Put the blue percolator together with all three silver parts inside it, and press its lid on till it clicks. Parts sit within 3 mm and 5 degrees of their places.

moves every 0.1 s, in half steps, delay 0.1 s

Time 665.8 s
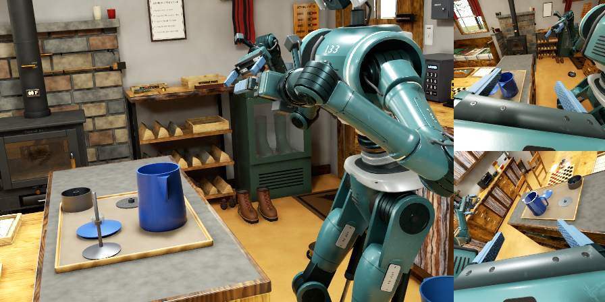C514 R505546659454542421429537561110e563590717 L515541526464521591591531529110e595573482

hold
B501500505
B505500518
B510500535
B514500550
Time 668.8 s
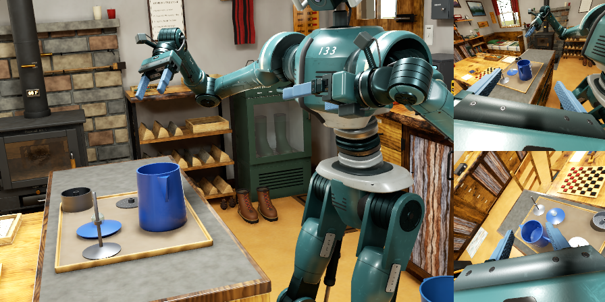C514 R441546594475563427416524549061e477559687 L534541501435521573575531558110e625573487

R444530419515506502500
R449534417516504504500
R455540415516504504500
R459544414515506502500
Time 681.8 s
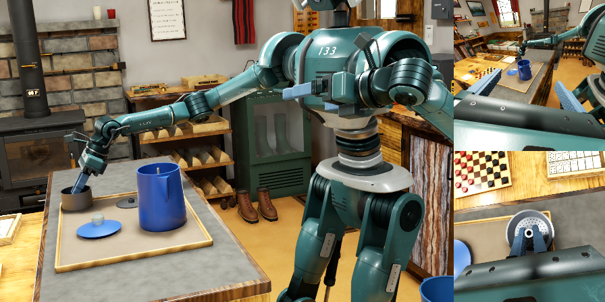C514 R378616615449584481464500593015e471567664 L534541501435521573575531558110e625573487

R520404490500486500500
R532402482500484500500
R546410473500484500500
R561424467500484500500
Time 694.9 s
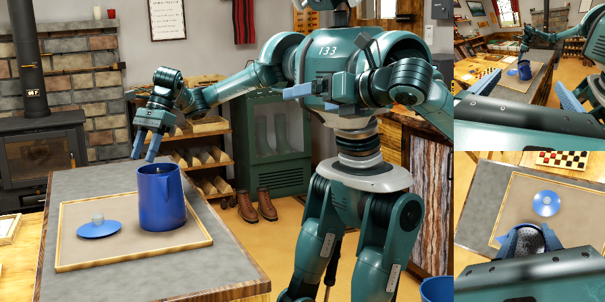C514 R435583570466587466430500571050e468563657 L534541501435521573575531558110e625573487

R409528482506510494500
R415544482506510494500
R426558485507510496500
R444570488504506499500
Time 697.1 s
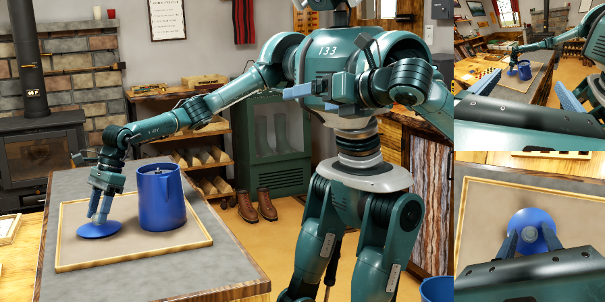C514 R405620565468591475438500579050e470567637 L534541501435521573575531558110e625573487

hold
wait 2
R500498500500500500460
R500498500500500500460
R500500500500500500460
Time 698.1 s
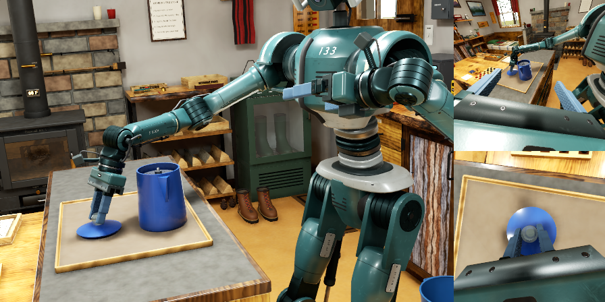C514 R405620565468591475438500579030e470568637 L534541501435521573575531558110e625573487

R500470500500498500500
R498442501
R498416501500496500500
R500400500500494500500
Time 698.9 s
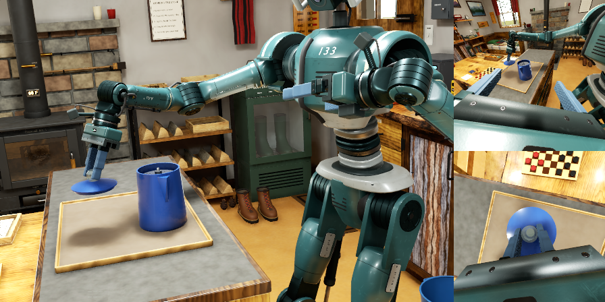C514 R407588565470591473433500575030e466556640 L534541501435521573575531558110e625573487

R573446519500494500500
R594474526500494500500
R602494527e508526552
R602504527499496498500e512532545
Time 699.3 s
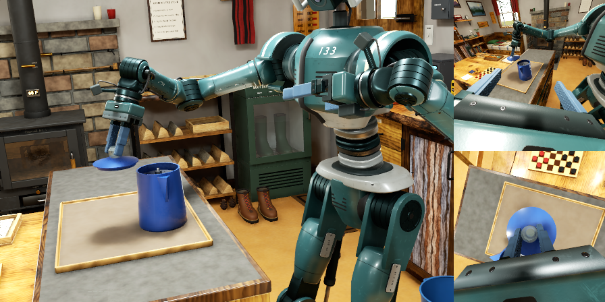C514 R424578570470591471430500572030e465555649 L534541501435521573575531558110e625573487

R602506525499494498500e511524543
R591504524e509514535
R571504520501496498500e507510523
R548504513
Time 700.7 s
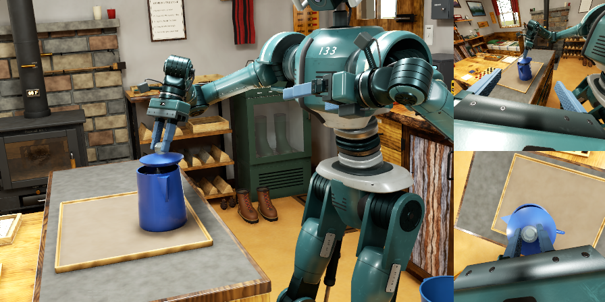C514 R448580575472591471427500569030e468561660 L534541501435521573575531558110e625573487

R490516486
R494518494
R498518499
R500520500
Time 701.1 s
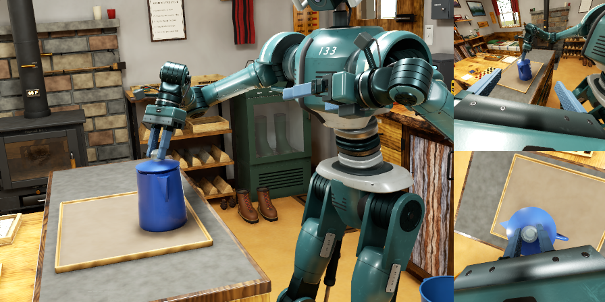C514 R446584573472591471427500569030e468562657 L534541501435521573575531558110e625573487

R500524500
R500532500
R500540500
R501542502
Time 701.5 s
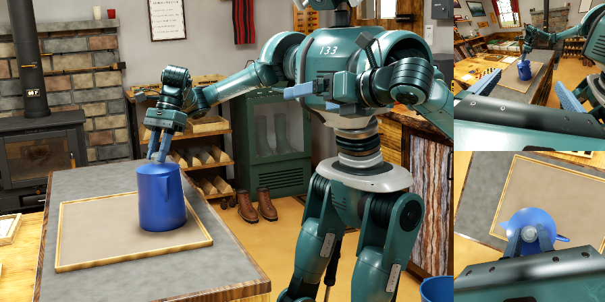C514 R446585573471590469427500569030e468563658 L534540501435521573575531558110e625573487

hold
R501542502505500494500
hold
R501544502
R501550502
R501558502
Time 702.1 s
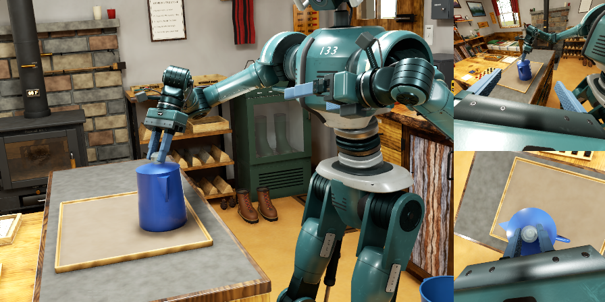C514 R446585573470590468427500569030e469564659 L535541501435521573575531558110e625573487

R501558502
hold
hold
R501542502
R501530502
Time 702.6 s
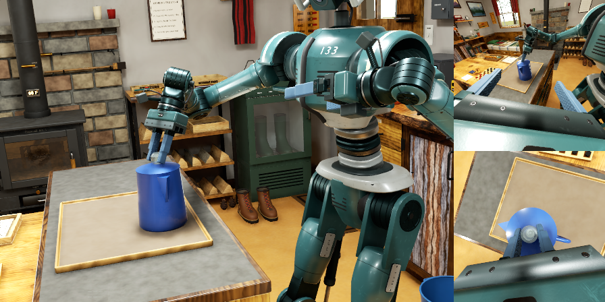C514 R446586573469589467428500569030e469564660 L535540501435521573575531558110e625573487

R501518502
R501506502
R501498502
R500494500
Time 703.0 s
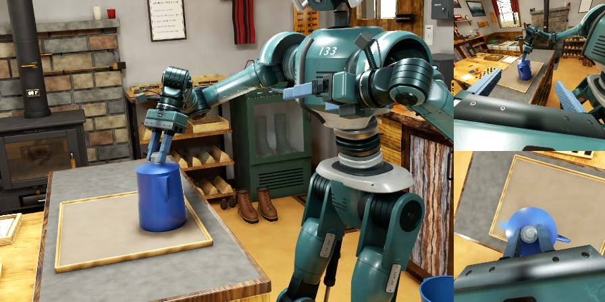C514 R446586573471590469427500569030e469564659 L534541501435521573575531558110e625573487

hold
hold
R502494501
hold
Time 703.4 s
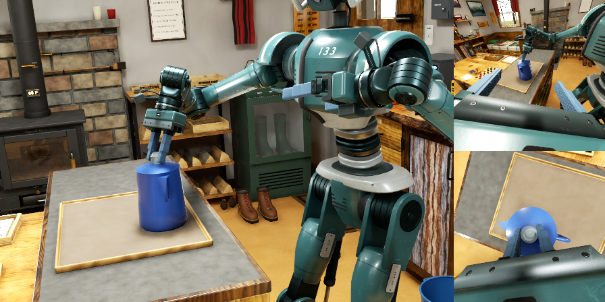C514 R446586573472591470427500569030e468563658 L534541501435521573575531558110e625573487

hold
R500498500
R500502500
hold
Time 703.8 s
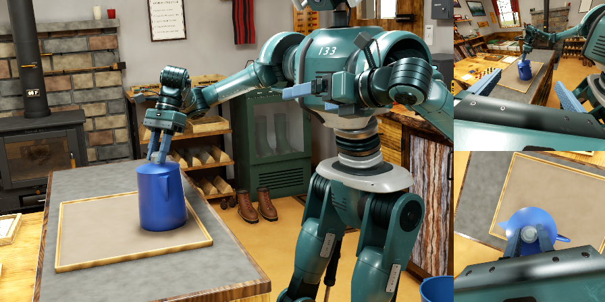C514 R446586573472591470427500569030e468563658 L534541501435521573575531558110e625573487

R500502500500500500514
R500502500
hold
hold
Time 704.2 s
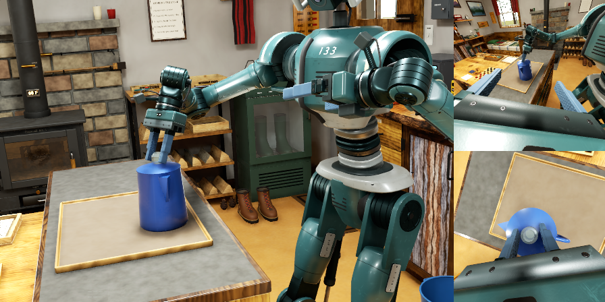C514 R446586573472591470427500569044e468563658 L534541501435521573575531558110e625573487

R500502500500500500540
R503486503500500500540
R507464508500500500540
R519440519500500500540
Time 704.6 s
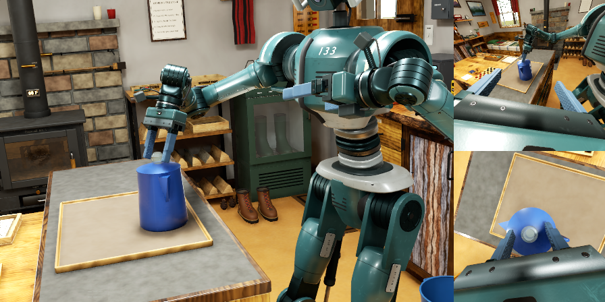C514 R447583573472591470427500569067e468563658 L534541501435521573575531558110e625573487

R531426532500500500539
R541424546e490442535
R549432552e492430549
R544448547502500499500e497440545
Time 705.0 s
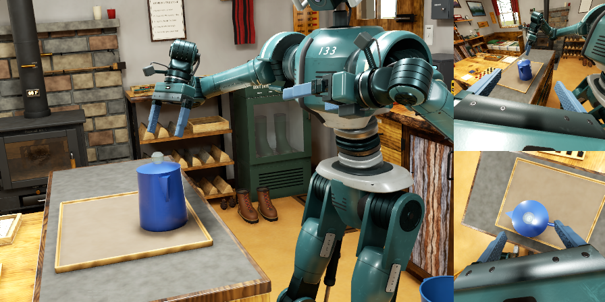C514 R454567581472591470428500569103e466555662 L534541501435521573575531558110e625573487

R531464534e500454534
R519480519e501470523
hold
hold
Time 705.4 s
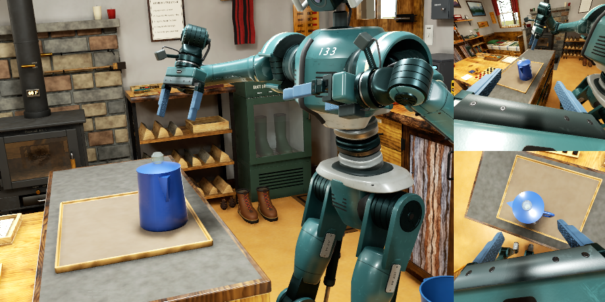C514 R460561588472591470428500569110e466544670 L534541501435521573575531558110e625573487

hold
hold
hold
hold
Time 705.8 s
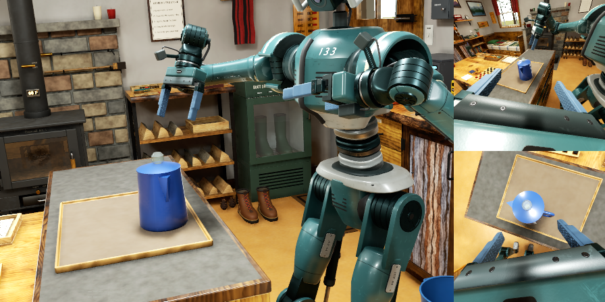C514 R460561588472591470428500569110e466544670 L534541501435521573575531558110e625573487

hold
hold
hold
hold
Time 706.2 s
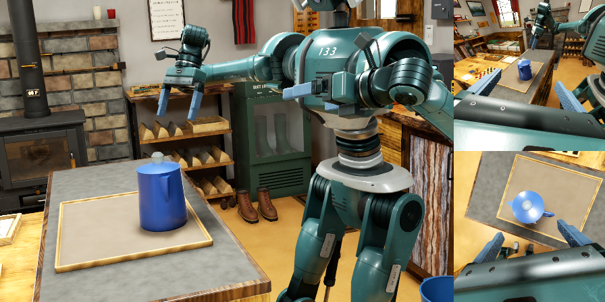C514 R460561587472591470428500569110e466544670 L534541501435521573575531558110e625573487

done
